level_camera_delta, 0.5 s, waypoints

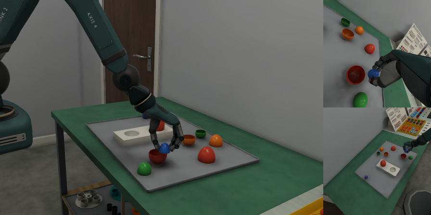R 22 359 818, 0 100 0, 100 0 7, 25, tips 15 26 124, 24 66 126, 7 67 125. Base. Camera 440, 1 28 96, 100 -3 0

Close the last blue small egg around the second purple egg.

R470460686500456500485t501507499i499496499m499498499
